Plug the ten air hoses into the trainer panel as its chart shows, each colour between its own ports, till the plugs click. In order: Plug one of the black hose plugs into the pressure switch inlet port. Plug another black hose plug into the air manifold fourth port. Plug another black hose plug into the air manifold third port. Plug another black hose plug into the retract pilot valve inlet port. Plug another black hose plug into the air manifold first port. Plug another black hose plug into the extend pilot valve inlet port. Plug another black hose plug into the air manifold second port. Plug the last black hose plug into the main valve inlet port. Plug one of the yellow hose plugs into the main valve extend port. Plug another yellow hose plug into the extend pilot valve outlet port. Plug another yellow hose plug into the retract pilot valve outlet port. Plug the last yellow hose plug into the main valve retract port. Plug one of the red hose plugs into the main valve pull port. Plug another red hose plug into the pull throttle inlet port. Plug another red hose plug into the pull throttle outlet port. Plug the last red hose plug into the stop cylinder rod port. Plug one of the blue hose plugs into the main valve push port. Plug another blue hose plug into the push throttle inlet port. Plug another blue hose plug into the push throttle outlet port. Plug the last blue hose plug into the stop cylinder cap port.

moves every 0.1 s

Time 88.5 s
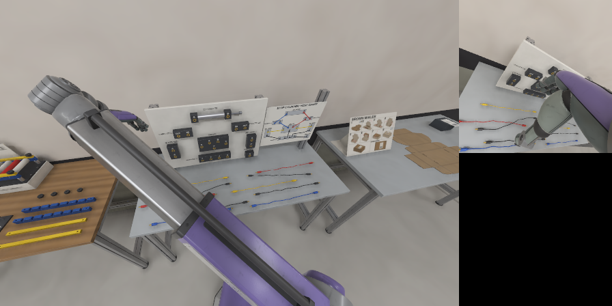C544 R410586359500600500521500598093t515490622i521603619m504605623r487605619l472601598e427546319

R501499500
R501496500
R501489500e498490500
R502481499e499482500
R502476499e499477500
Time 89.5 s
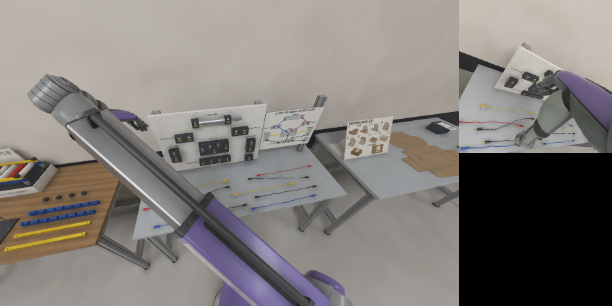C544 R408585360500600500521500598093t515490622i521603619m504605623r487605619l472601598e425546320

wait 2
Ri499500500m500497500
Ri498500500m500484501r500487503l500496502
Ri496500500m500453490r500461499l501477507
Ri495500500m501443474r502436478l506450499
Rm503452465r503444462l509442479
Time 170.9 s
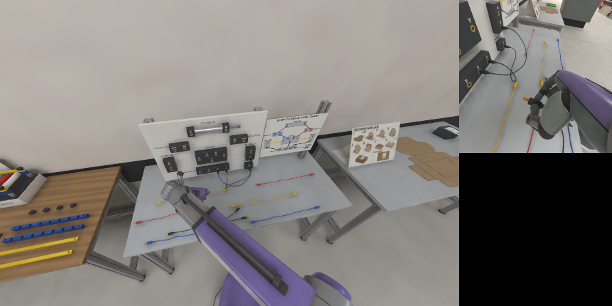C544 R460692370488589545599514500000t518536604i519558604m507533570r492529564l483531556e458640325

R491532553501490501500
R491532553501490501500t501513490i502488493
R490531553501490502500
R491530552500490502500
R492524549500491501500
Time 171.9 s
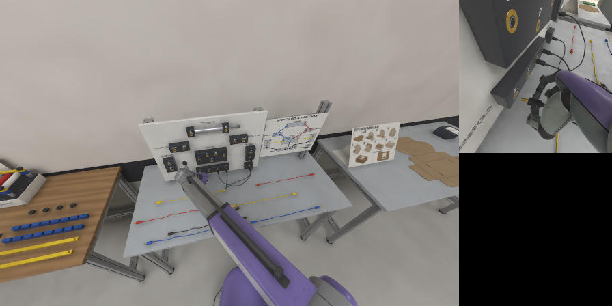C544 R452712407476588540596516523000t517536605i523558604m507533570r492529564l483531556e454658358

Rt502508493i496494497
Rt502506495i498495498
hold
hold
hold
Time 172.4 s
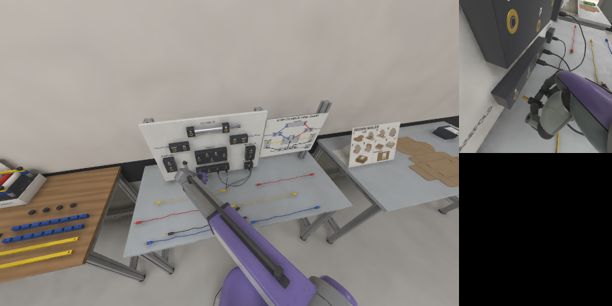C544 R452712408476588541596516523000t519536604i519560605m507533570r492529564l483531556e454658359

R500500502499497499500
R499500504498495498500
R499500506498496498500
R499499506
R499499505
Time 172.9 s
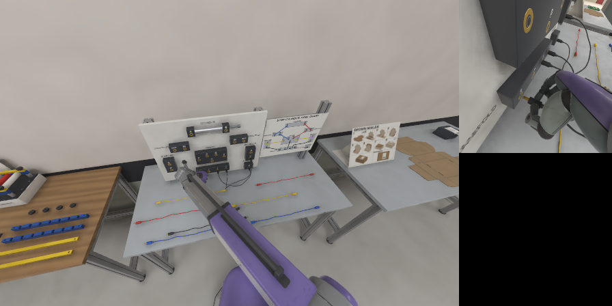C544 R452712410476590537595514527000t519536603i519560605m507533570r492529564l483531556e454658361

R500499504
R500499503
R500499503
R500498503t500505497i501493496
R500498503
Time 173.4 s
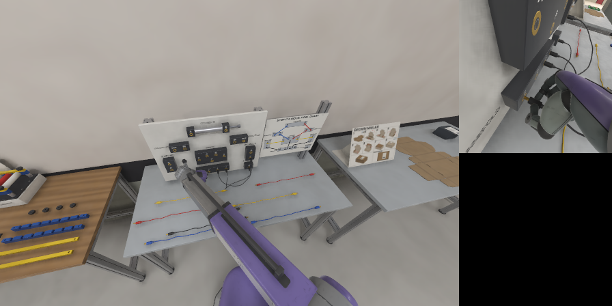C544 R451712412476589537595514527000t519536603i519560605m507533570r492529564l483531556e453659363

hold
Rt500506496i502492496
Rt500507496i502491495l501500501
Rt500508495i502489494
Rt500510494i502488493
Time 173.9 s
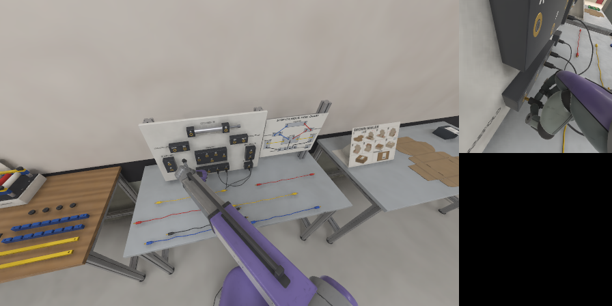C544 R451712412476589538595514527000t519536603i519559605m507533570r492529564l483531556e453658363

Rt501513491i503485490
R500499501t501514490i503484489
R500499502
R499499503t501515490l500500501
R499499504
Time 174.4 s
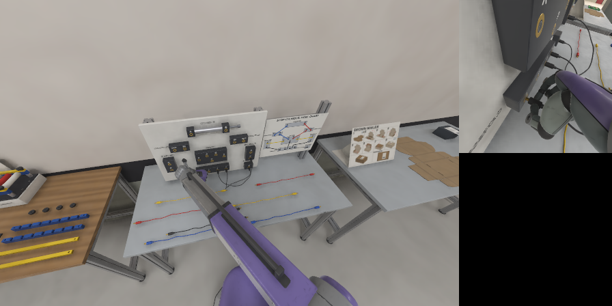C544 R451712413476589538595514527000t519536604i520558604m507533570r492529564l483531556e453659364

R498499505
R498499506
R498499507
R497500508
R497500508
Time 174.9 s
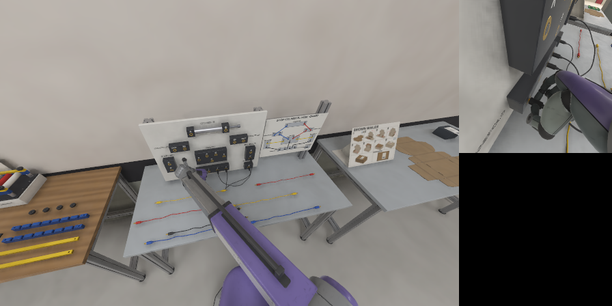C543 R449707414476589538595514526000t517537604i520558604m507533570r492529564l483531556e451654365

R497500507
R498499505
Rt502514491
hold
hold
R499499501
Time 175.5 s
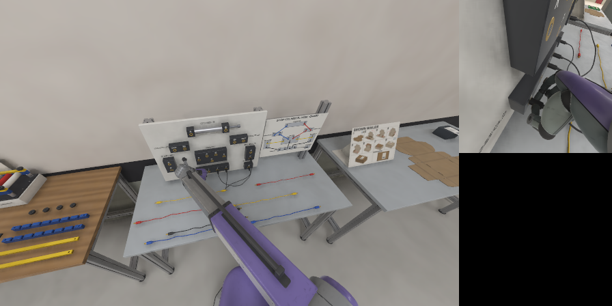C543 R449707415476589538595514526000t516537604i520558604m507533570r492529564l483531556e451654366

R500499498
R501500497
R501499496
hold
hold
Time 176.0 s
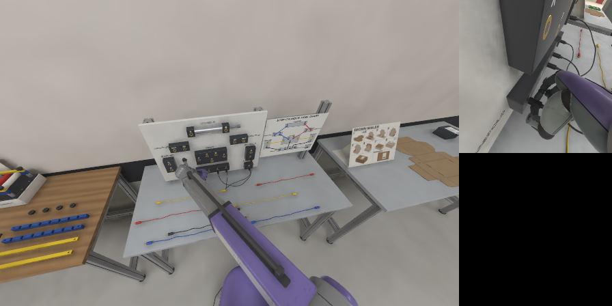C544 R451712414476589538595515527000t518537604i520558604m507533570r492529564l483531556e453659365

R501499497
hold
hold
R500498498t500508496i500492496r500500499
R500498499t499500500i500501500r500500499
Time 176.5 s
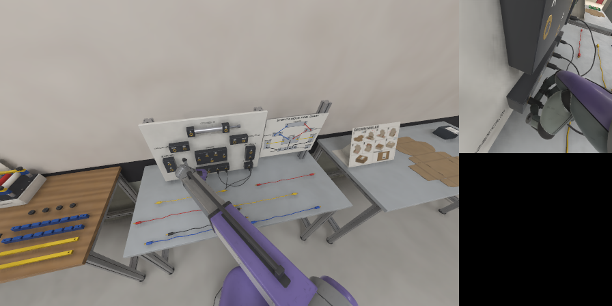C544 R451712414476589537595515527000t518536605i519559604m507533570r492529564l483531556e453658365

R500499500t500499500r499500500
Ri501500500r499500500
R501499500t500499500i501500500r500500499
Rt500498500r500500499
R501498500t500495499i500504500m500500501r500500501l500500501
R501497499t500491500i499509501m500501508r500501506l500500502
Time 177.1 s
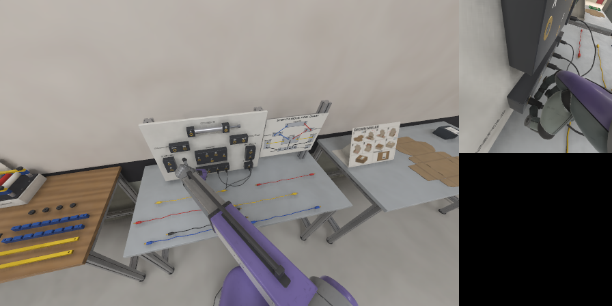C544 R451712414476589538595514527001t518532604i520563605m507533571r492529565l482531557e453658365

R502494496i497510501m499502509l500500508
R503491493t499496500i497505500m499502509l500501510
R505485488i498501500m499502508r500502508l500501507
R507481483m500502507l500501505
R510479473m500501503r500501504
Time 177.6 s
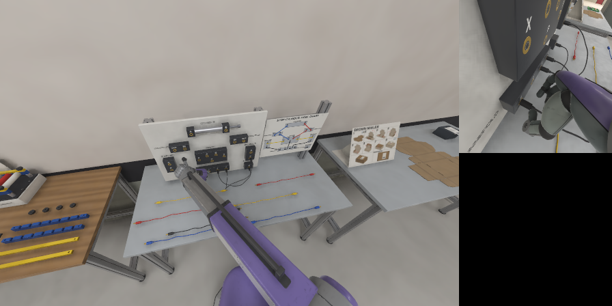C544 R453706409476589538595514527012t517526604i517570605m506536584r492531576l482532567e455654361

R511479466m500501503r499500502l500501504
R510483464
R508489468
R506495480
hold
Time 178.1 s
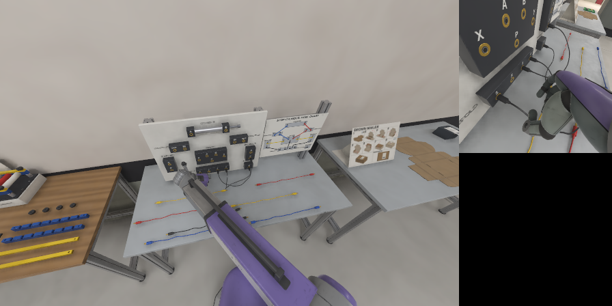C544 R456700396476589538595514527012t517526604i517570605m506536586r491531578l482532570e459648347

hold
hold
R506496491500501500500
R515493484500503499500
R530491483501508499500
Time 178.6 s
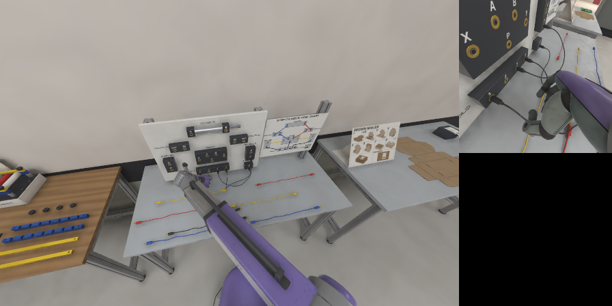C544 R460699392477589538596514525012t517526604i517570605m506536586r491531578l482532570e461647344

R543490490501514499500
R553489495501518498500
R558488499500520497500
R559489501500520497500
R559490502500520497500
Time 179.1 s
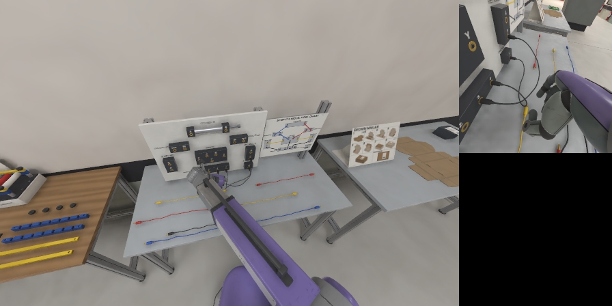C544 R486694390492590544599511495012t517526604i517570605m506536586r491531578l482532570e475643345

R560493502500520497500
R560497502500521497500
R560502503500521497500
R560505503500521497500
R560509503500520497500
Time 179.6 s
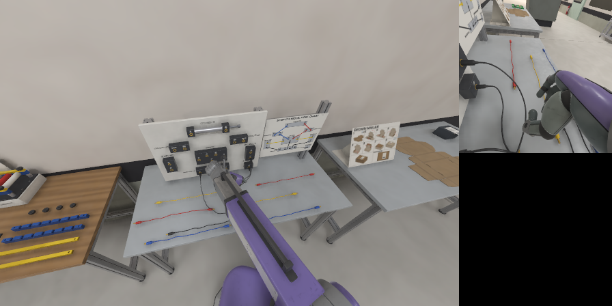C544 R516694392511590543592507462012t517526604i517570605m506536586r491531578l482532570e492644354

R559513503499520497500
R557517503499521497500
R556520503499521497500
R555522503499520497500
R555524502499520498500
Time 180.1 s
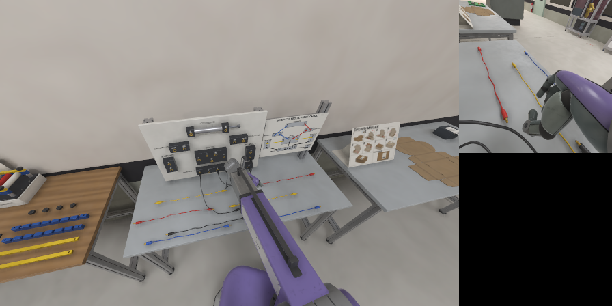C544 R543704393528589535575503434012t517526604i517570605m506536586r491531578l482532570e511652366

R554524503499520498500
R551523502498519498500
R545520502498515498500
R537516501499511499500
R522509500
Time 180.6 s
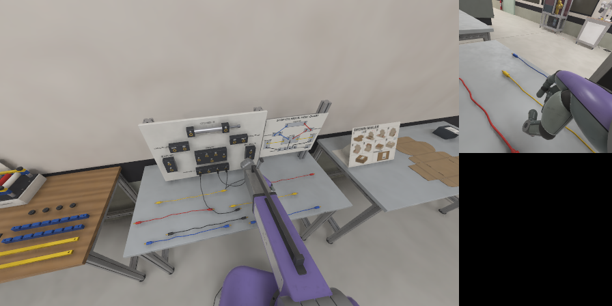C544 R565714393538589525555500417012t517526604i517570605m506536586r491531578l482532570e530663378

hold
hold
hold
B498502500
B493507500
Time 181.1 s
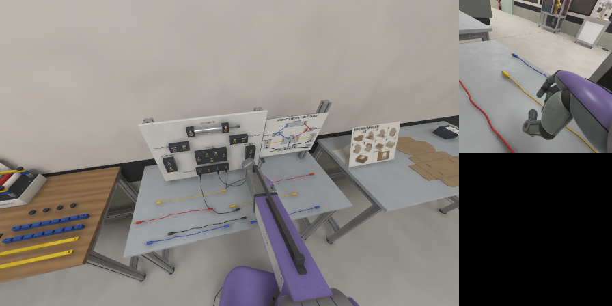C544 R565714393538589525555500417012t517526604i517570605m506536586r491531578l482532570e531664378

B485515500
B477523500
B470530501
B465535501
B461539500
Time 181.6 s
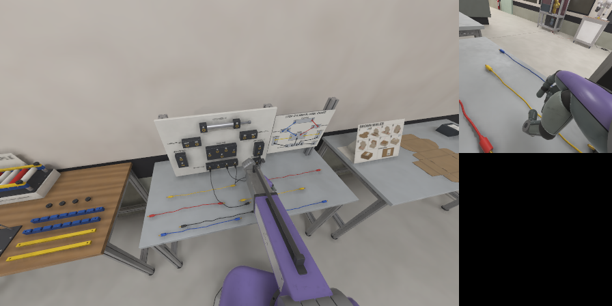C545 R559712385537589525556500417012t517526604i517570605m506536586r491531578l482532570e528661371

B458542500
B457543501
B458543501
B460540501
B464536500
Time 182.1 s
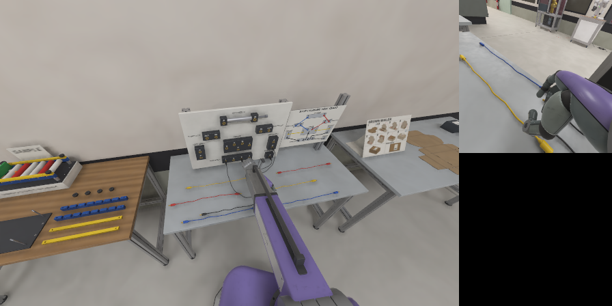C544 R561712390538589525556500417012t517526604i517570605m506536586r491531578l482532570e529662376

B469531500
B475525500
B483517501
B491509500
R502500501
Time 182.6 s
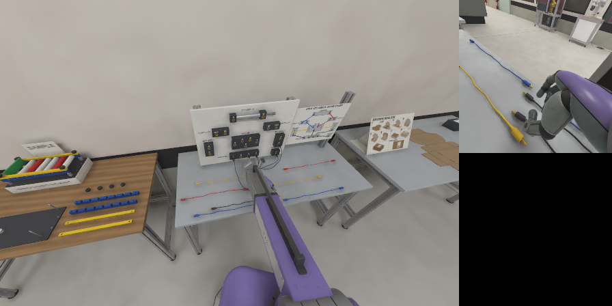C545 R564714392538589525555500417012t517526604i517570605m506536586r491531578l482532570e530664377

hold
hold
hold
hold
hold
hold
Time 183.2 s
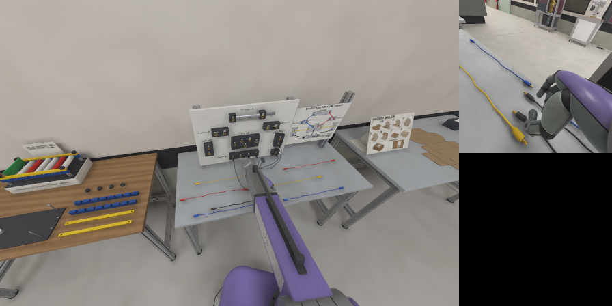C545 R563714392538589525555500417012t517526604i517570605m506536586r491531578l482532570e529664377

R501503500
R501507502
R501517503
R501524503
R501525502
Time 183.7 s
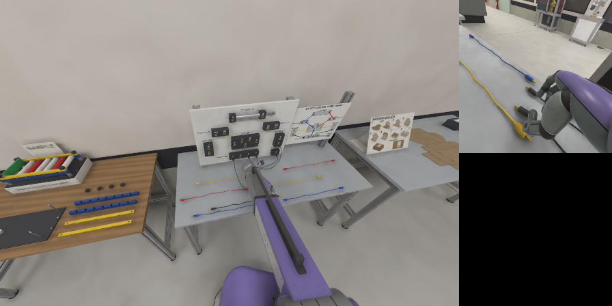C545 R563722393538589525555500417012t517526604i517570605m506536586r491531578l482532570e529669378

R501519501
R500511499
R500504499
hold
hold
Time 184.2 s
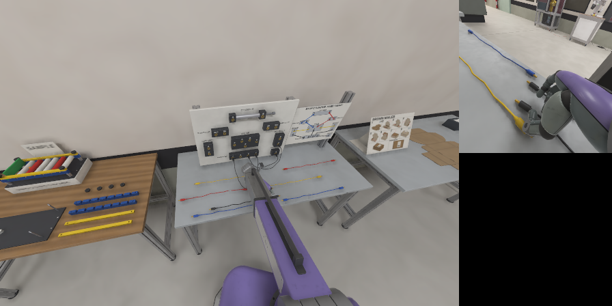C545 R563726393538589525555500417012t517526604i517570605m506536586r491531578l482532570e529674379

R509503502
R515508505
R514512505
R507513503
R503511501
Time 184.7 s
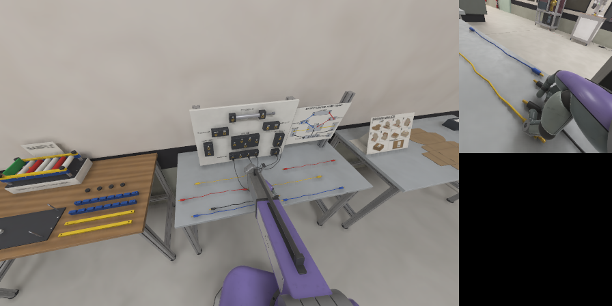C545 R567730395538589525555500417012t519526604i517570605m506536586r491531578l482532570e532678381

R501509500
R502510500500500500500
R502510500t497500501
R503510500
Rt495500502
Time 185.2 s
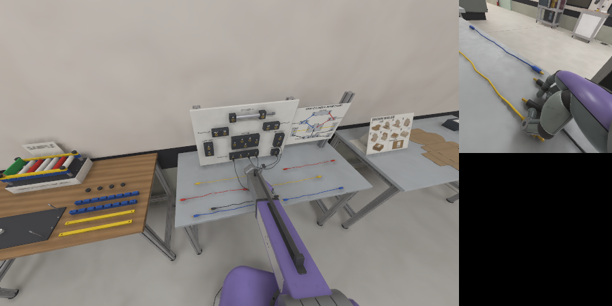C545 R567731396537589527556503417012t521526603i517570605m506536586r491531578l482532570e533678381

Rt494500502
hold
Rt493500502
Rt492500503
R503504501
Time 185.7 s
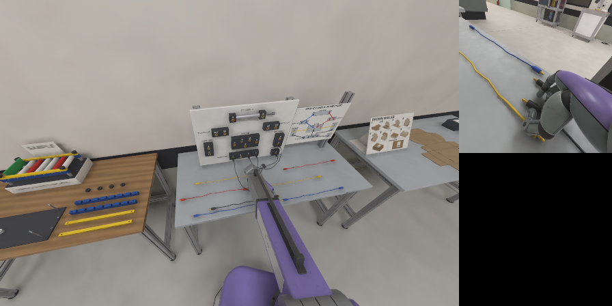C544 R567731396537589528556503417012t520526604i517570605m506536586r491531578l482532570e533678381

R503494501t492500502
R498486498t492501502
R489480492
R486482490t503500499
R491490493t505500498
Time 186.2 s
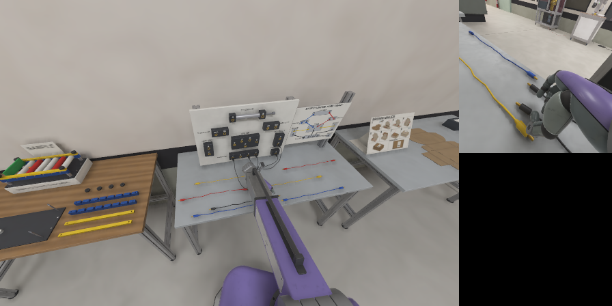C545 R563724393538589526555501417012t513526605i517570605m506536586r491531578l482532570e530672378

Rt505500498
hold
hold
R508508503
R514515506
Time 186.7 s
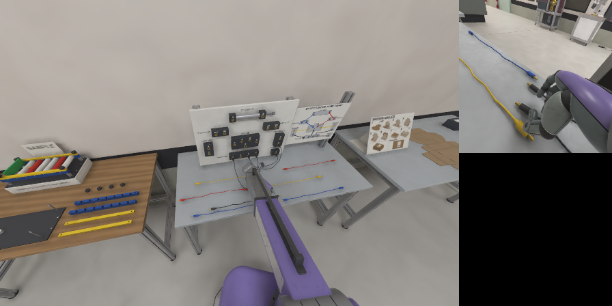C545 R564725393538589525555500417011t517527604i517570605m506536586r491531578l482532570e530673378

R514517506
R508513502
R505509497500500500500
R504506493
R504506492
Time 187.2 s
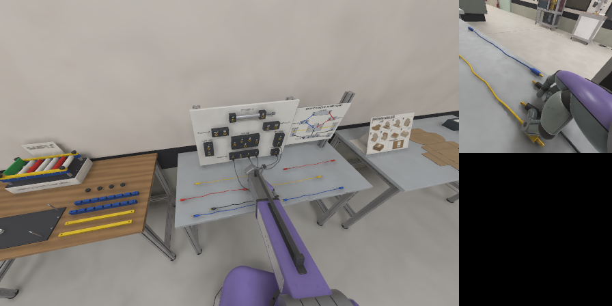C545 R568731394538589526555501417012t519526604i517570605m506536586r491531578l482532570e533678380

R504506493
R503507498
R502508502t497500500
R501509504t496501500
R501510504
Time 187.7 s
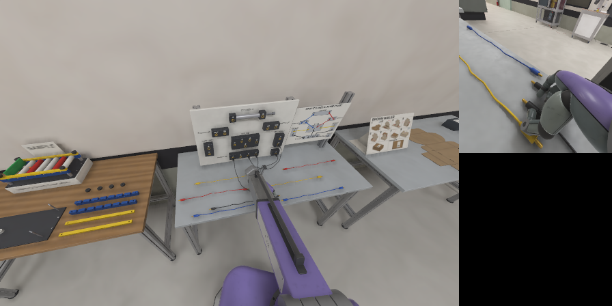C545 R568731394537589527556503417012t520526604i517570605m506536586r491531578l482532570e534678378

Rt495501501
Rt494501501
R502509502t493501501
Rt492501500
hold
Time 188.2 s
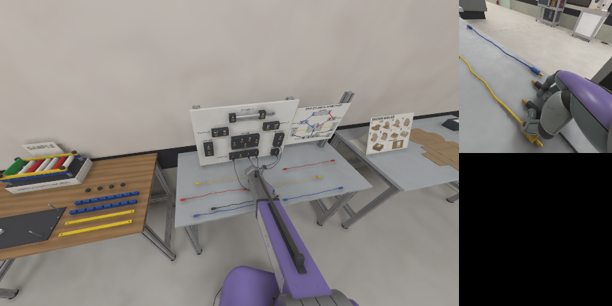C544 R568731394536589528555503417012t520526604i517570605m506536586r491531578l482532570e533678379

Rt491501500
hold
Rt491501500
R502502501t491501500
R501492501t490501500
R495484497
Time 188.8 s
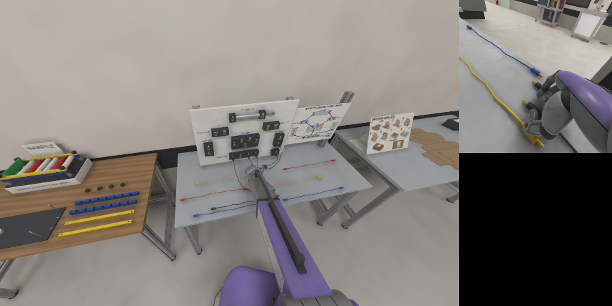C545 R568730394536589527555503417011t517527604i517570605m506536586r491531578l482532570e534677379

R487479492
R487484490t504499500
Rt507499500
R499498498
hold
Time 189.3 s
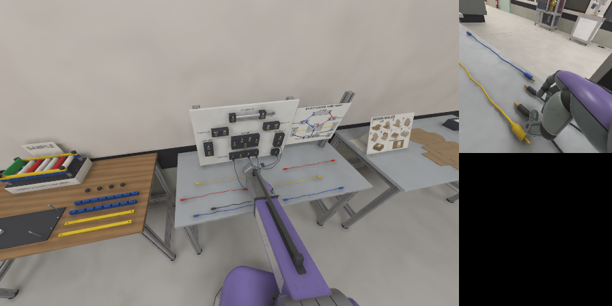C545 R564724391538589525555500417012t516526604i517570605m506536586r491531578l482532570e530672376

hold
R494502501497501505500t501502500i500497500
R486505503494502509500t501505500i501495499
R481508504493502512500t501502500i500499500
R481509503493502511500t501504498i501496498m500500499r500500498l501500500
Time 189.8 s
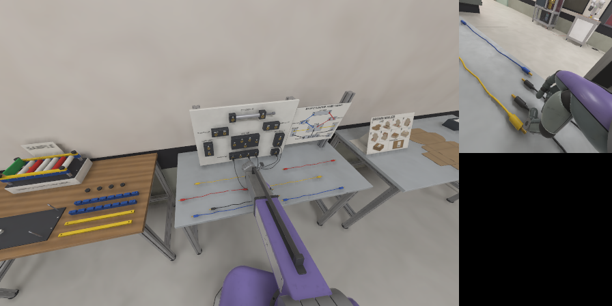C545 R559726392530594519554500416007t518529604i518567605m506536586r491531578l482532570e529672380

R485511501495501508500t500498500i500499500m500500501r501500500l500500501
R489512499t500501500i500498500
R494512498t500504499i501495498m500500499r500500498l501500500
R498510498t500500501i500499500m500501500r499500500l501500501
R501507499t500501500i500498500
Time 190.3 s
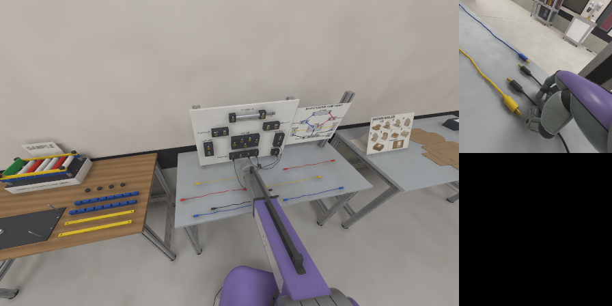C545 R554732392524596514553500415002t518532603i519562604m506536586r491531577l482532570e527676383

R501504499t500499501i500502501m500500501
hold
Ri500502501r500500499
Ri499501501
Ri499501501
hold
Rt499503500i500497500
Rt499505500i500496499
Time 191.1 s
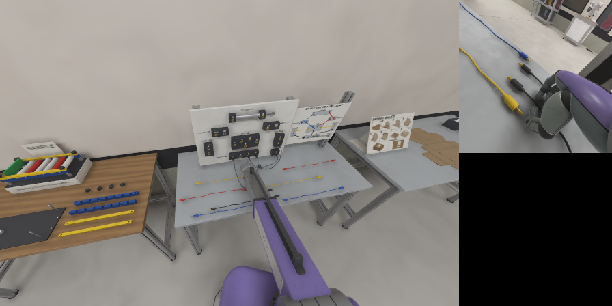C545 R554733392523596514553500415003t518532604i518563604m506536587r491531578l482532571e527677383

Ri501496499
Ri501496499
Rt500502500i501496499
Ri500496500
Rt500502501i500496500
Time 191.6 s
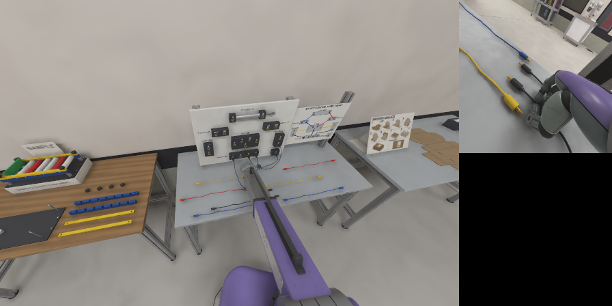C545 R554733392523596514553500415000t517537603i519557603m506536587r491531578l482532571e527677383

Rt500503500i500496499
Rt500503500i501495498
Rt500504500i501495498
hold
Ri501496498
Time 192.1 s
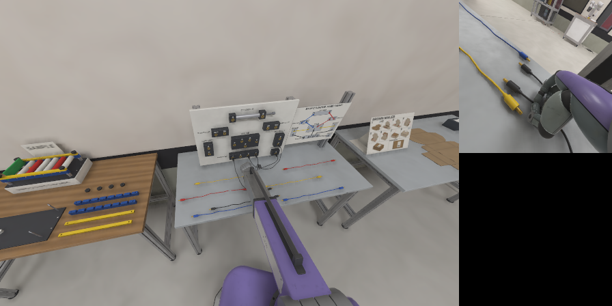C545 R554733392523596514553500415000t517539604i520553603m506536587r491531578l482532571e527677383

Rt500504500
Rt500501499i500497498
Rt501503497i501495496m500499497r500499497l501500498
Rt501506495i502492494m500498496r501499496l502499496
Rt501507496m500498496r501499496
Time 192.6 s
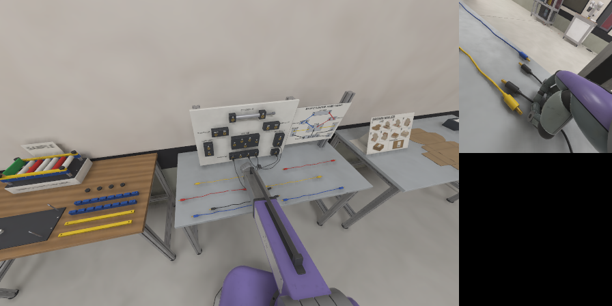C545 R554733392523596514553500415000t518539603i520552603m506535584r491531577l482531569e527677383

Rm500498496r500499496l502499496
Rm500498496r500499496l501499496
Rm500499496r500499496l501499496
Rm500499496r500499496l501500496
Rm500499496r500499496l501500497
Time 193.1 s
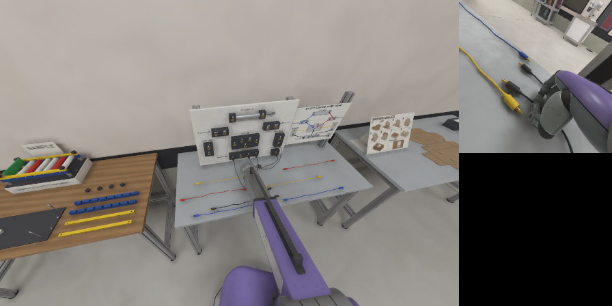C545 R554733392523596514553500415000t518539603i520552603m507533578r492529571l483530562e527677383

R501497500m500499496r500499496l501500497
R499496499m500499496r500499496
R487496493t501506497i502494496m500499496r500499496l500501498
R474497487t500504498i501496497m500500497
R466498484t500503499m500501498r500501498l500501500
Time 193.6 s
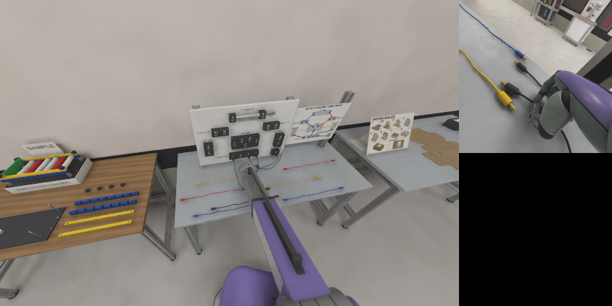C545 R549732390523596514553500415000t517539603i520552603m507531572r492528566l483530558e523676381

R468499485m500501501l500501502
R479500489
hold
Rm500501502r499501500l501500502
hold
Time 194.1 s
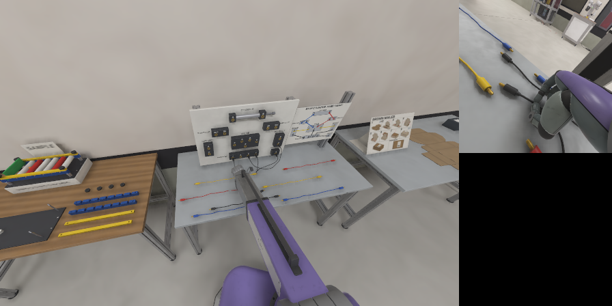C545 R540732386524596515553500415000t517539604i520552603m507533574r492529567l483531559e516676377

hold
hold
R500500500
Rt500501500i500499499m500500502r500500501l500500502
Rt500495501i499507501m500501503r500500504
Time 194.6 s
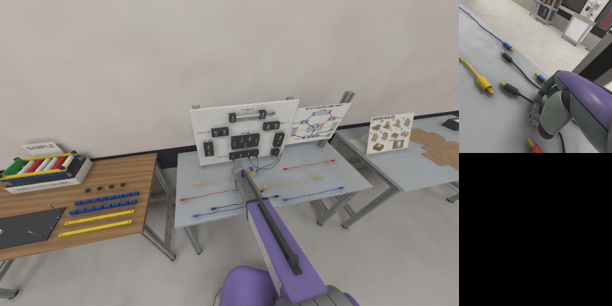C545 R540732386523596514553500415000t517539604i520552603m507533575r492529568l483531560e515676377

Rt500490500i498515502m500500507r500500506l500501508
Rt500489500i498515503m500501505r500500506l500501505
Rt500491500r500500505
R501499499i499504500m500501503r500501503l500501502
R501498499t500498500m500501503r499502503l500501505
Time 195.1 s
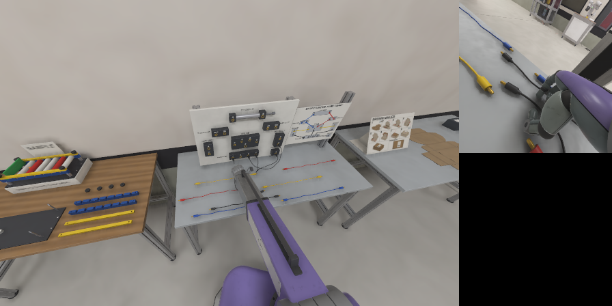C545 R540732386523596514553500415010t517527604i518569606m507534582r492530576l482532566e515676377

R501496499
R501495499501500499500m499501503l500500502
R504492501503497496500m499501503l500500501
R507489502506493492500l500500501
R510488503508491489500
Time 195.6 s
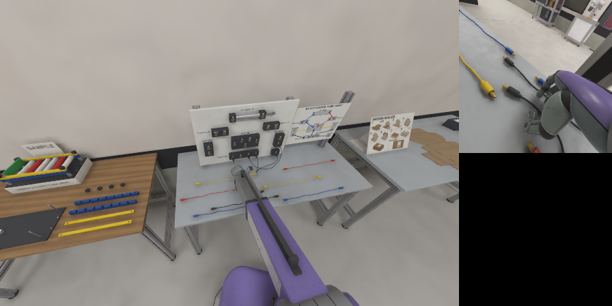C545 R541730386528594519556500417011t517526604i517569605m506536586r491531579l482532570e514674375

R511488503508491489500m500501501
R515491505505494493500
R518494507
R514497506501500499500
hold
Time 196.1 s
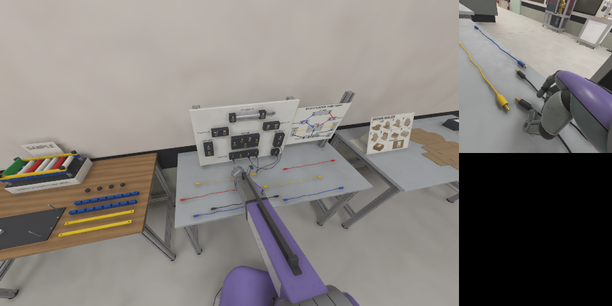C545 R548726390535589528563500422012t517526604i517569605m506536587r491532579l482532570e516674372

R501499499
hold
R501499499
hold
R502500500
R507504503
